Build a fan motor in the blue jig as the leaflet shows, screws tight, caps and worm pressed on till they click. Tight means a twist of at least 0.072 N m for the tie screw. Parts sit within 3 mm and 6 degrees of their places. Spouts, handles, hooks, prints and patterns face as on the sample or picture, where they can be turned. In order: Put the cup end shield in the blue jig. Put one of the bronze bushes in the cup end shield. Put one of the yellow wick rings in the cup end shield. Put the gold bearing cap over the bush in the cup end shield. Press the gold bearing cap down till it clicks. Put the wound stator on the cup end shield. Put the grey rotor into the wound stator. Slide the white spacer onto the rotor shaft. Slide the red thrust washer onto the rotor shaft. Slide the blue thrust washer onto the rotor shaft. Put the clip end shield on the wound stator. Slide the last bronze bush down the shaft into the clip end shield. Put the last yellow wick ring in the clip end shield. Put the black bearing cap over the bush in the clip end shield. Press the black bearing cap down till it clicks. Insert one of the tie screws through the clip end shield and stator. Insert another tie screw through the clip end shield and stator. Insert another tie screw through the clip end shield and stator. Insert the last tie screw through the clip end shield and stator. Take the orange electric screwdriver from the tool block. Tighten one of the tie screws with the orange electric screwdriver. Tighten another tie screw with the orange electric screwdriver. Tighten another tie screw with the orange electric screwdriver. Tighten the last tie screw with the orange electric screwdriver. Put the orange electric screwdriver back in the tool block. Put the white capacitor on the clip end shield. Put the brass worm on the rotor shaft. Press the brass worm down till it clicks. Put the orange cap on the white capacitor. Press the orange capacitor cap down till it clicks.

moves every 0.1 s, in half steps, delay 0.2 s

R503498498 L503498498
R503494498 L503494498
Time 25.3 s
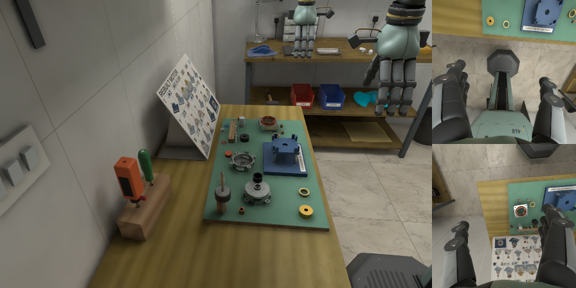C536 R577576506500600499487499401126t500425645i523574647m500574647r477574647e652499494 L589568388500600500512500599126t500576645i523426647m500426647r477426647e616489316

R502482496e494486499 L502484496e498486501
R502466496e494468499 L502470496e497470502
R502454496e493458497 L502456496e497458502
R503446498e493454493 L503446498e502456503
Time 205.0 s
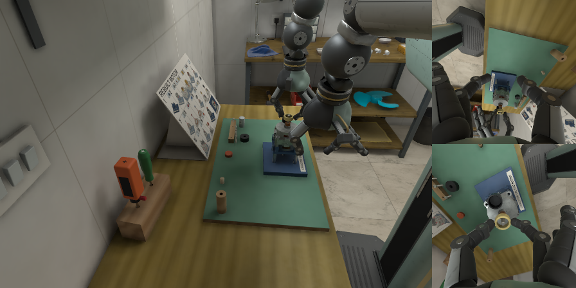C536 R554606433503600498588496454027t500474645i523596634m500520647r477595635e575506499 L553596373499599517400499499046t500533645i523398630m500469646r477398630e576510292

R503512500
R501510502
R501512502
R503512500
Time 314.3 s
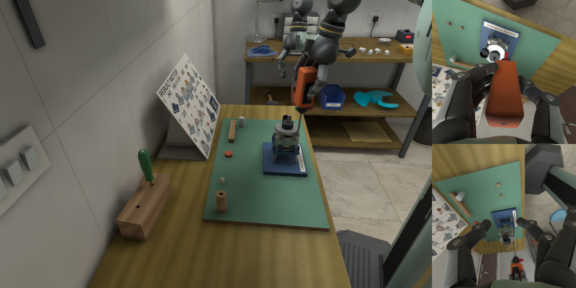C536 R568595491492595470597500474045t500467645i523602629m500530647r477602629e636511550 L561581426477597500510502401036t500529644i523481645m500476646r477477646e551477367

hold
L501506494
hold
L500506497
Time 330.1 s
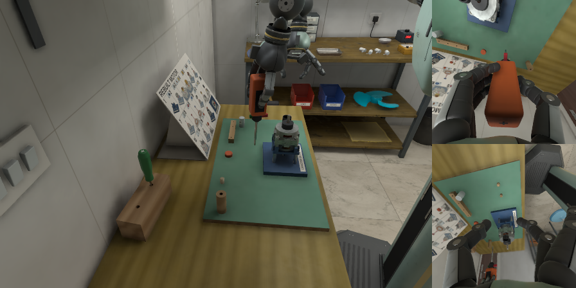C536 R568595490492595470597500474045t500467645i523602629m500530647r477602629e636511550 L522584411480598501503502400036t500529644i523485645m500476646r477477645e548487342

L405534438501516502500e485568454
L401528435500514503500e490554468
L401520440500514503500e490546483
L397514441500514503500e490538492
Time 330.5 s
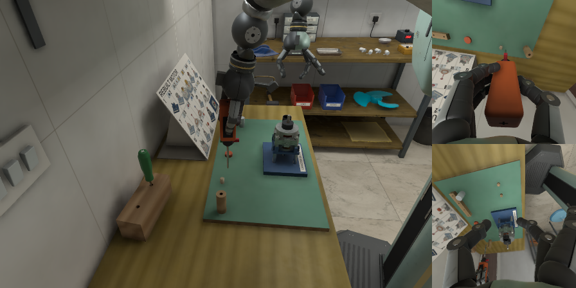C536 R568595490492595470597500474045t500467645i523602629m500530647r477602629e636510550 L500594396481598504492502400036t500529644i523485645m500476646r477477645e545501331

L394506440500514500500e487530506
L394498443500514500500e482526523
L393492446500512503500
L392486451500510503500e471522560
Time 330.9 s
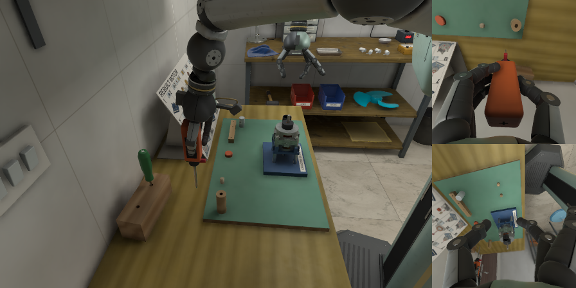C536 R568595490492595470597500474045t500467645i523602629m500530647r477602629e636510550 L477598382482598506482502402036t500529644i523485645m500476646r477477645e542509331

L402482462500508503500
L416484471498506501500
L435486484
L454488493498502504500
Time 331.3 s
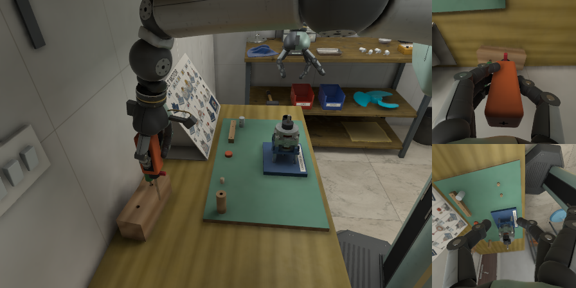C536 R568595490492595470597500474045t500467645i523602629m500530647r477602629e636510550 L455597372483598507475503403036t500529644i523485645m500476646r477477645e536513345

L474490498498502504500
L487490499500502503500
hold
L503496500
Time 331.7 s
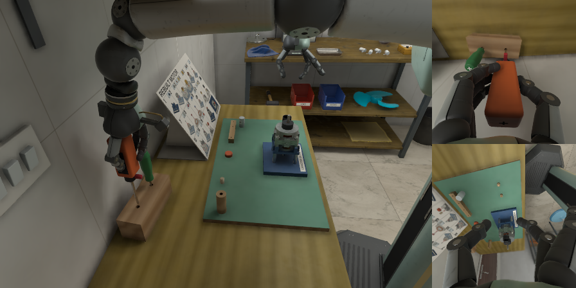C536 R568596490492595470597500474045t500467645i523602629m500530647r477602629e636510550 L445595370483598507474502404036t500529644i523485645m500476646r477477645e534517358

L506496501
hold
hold
hold
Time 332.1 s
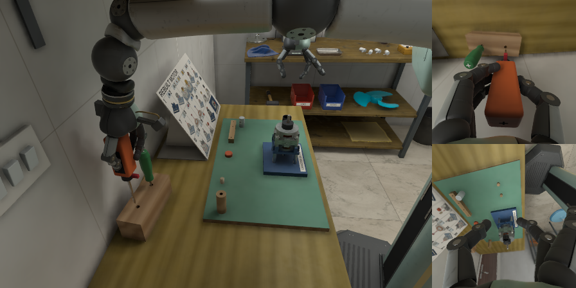C536 R568595490492595470597500474045t500467645i523602629m500530647r477602629e636510550 L444595370482598507473502404036t500529644i523485645m500476646r477477645e533517359

hold
hold
L510496500
L511496502
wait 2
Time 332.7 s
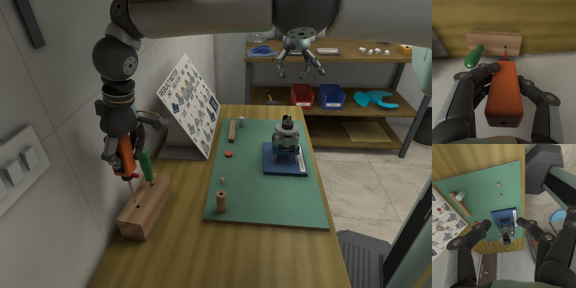C536 R568595490492595470597500474045t500467645i523602629m500530647r477602629e636510550 L445595370482598507473502404036t500529644i523485645m500476646r477477645e534517358

L507504500499500498500
L507512500499500496500
L507512503
L507510503
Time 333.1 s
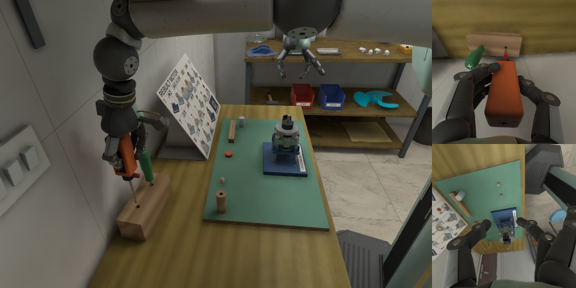C536 R568595490492595470597500474045t500467645i523602629m500530647r477602629e636510550 L445596370483598507473502404036t500529644i523485645m500476646r477477645e533519361

L509508499
L508506497
hold
hold
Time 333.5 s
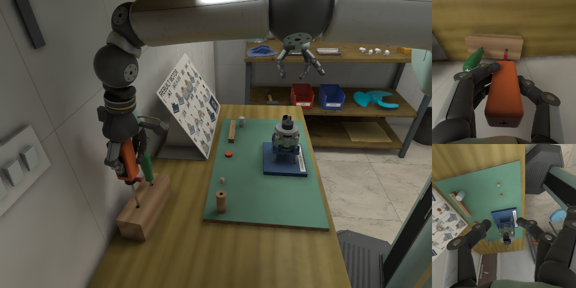C536 R568595490492595470597500474045t500467645i523602629m500530647r477602629e636510551 L445599371484598507474502404036t500529644i523485645m500476646r477477645e533520361

hold
hold
Li500506498m500522491r500516495
hold
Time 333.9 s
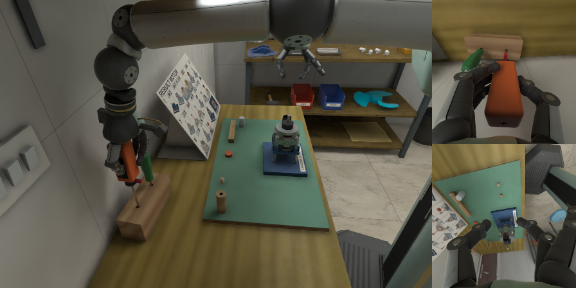C536 R568595490492595470597500474045t500467645i523602629m500530647r477602629e636510550 L445600371484598507474502404036t500529644i523485645m500476646r477477645e533520361

hold
L507506500
L507518500
L507528500
L507540500
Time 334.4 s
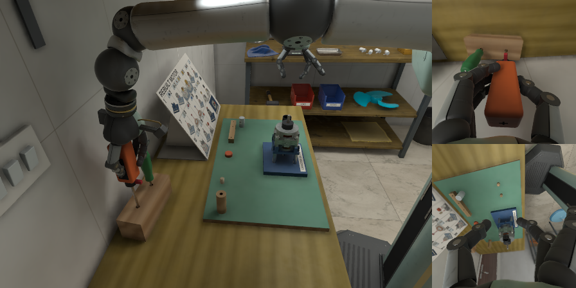C536 R568595490492595470597500474045t500467645i523602629m500530647r477602629e636510550 L445601371484598507474502404036t500529644i523485645m500476646r477477645e533521361

L507556500t500471488i500511496m500517495r500515496
L504570499
L499536498
L509512499
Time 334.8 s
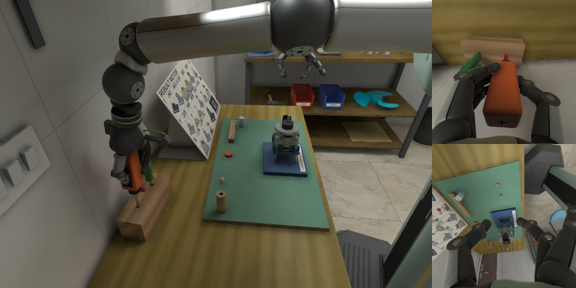C536 R568596491492595470597500474045t500467645i523602629m500530647r477602629e636511550 L445611371484599506474502404036t500528644i523484645m500475646r477476646e532527362

L512502499
L510500500
L507500500
hold
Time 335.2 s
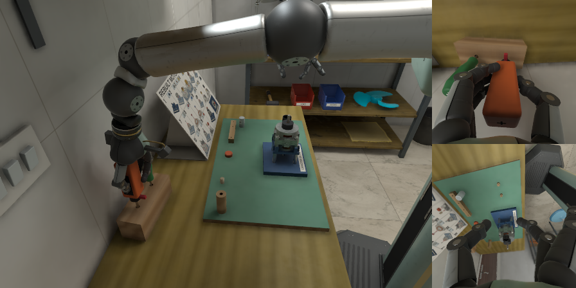C536 R568595490492595470597500474045t500467645i523602629m500530647r477602629e636510551 L445614371484598507474502404036t500528644i523484645m500475647r477476646e532528361

hold
hold
L507498500t500478493i500509497m500515496r500513497
Lt500492498i500503499m500505499r500504499
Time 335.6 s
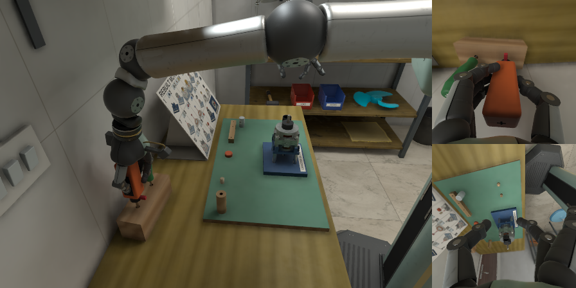C536 R568595490492595470597500474045t500467645i523602629m500530647r477602629e636510550 L445615371484598507474502404036t500528644i523484645m500475647r477476646e532529361

Lt500501500i500499500m500499500r500499500
hold
Lt500501500i500499500m500499500
Li500499500r500499500
Lt500502500i500497500m500497500r500497500
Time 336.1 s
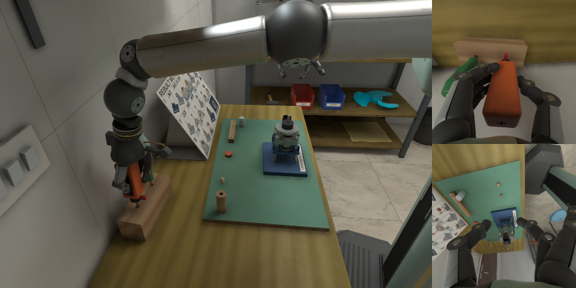C536 R568595490492595470597500474045t500467645i523602629m500530647r477602629e636510550 L445615371484598507474502404040t500530644i523483646m500473647r477474646e532529362

Lt500507500i500489500m500492499r500492500
Lt500513500i500479500m500489499r500489500
Lt500513501i500479501m500490500r500489500
Lt500508501i500486500
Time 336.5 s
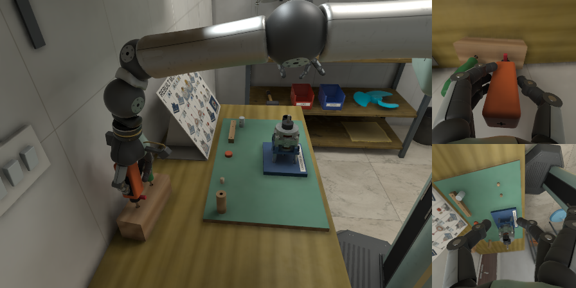C536 R568595490492595470597500474045t500467645i523602629m500530647r477602629e636510550 L445615371484598507474502404051t500535644i523474646m500466646r477468646e532529362

Lt500503500i500494500
L507494500t500499500
L507484500
L506470498
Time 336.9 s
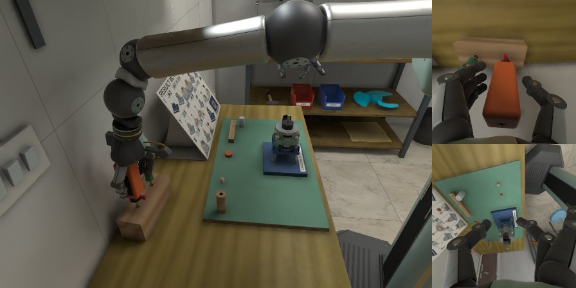C536 R568595490492595470597500474045t500467645i523602629m500530647r477602629e636510550 L445614371484598507474502404065t500543644i523460646m500460647r477461646e532529361

L506450498
L507430500
L507428500
L507440500
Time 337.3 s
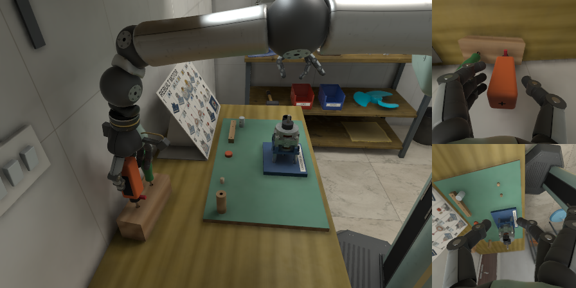C536 R568595490492595470597500474045t500467645i523602629m500530647r477602629e636510550 L445604371484598507474502404064t500542645i523460646m500460647r477460646e533523361

L507458500
L506476498
L506488498
hold
